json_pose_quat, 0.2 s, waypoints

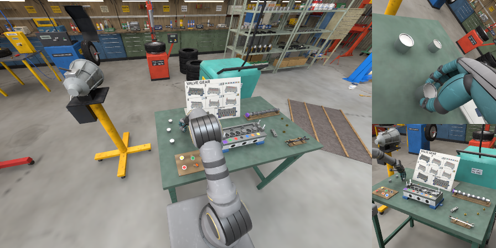R 603 11 25, -1 0 -100, 96 26 -1, 22, tips 12 20 104, 21 54 106, 5 55 105. Base. Camera 19 139 653, 69 -18 -70, -24 -97 0
{"arm": {"position": [0.603, 0.011, 0.025], "rotation": [0.004, -0.607, -0.795, 0.002], "gripper": 0.022, "thumb": [0.012, 0.020, 0.104], "index": [0.021, 0.054, 0.106], "middle": [0.005, 0.055, 0.105]}, "base": [0.000, 0.000, 0.000]}

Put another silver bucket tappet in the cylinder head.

{"arm": {"position": [0.600, 0.006, 0.039], "rotation": [0.003, -0.609, -0.793, 0.002], "gripper": 0.007, "thumb": [0.014, 0.034, 0.101], "index": [0.019, 0.045, 0.104], "middle": [0.005, 0.050, 0.104]}}
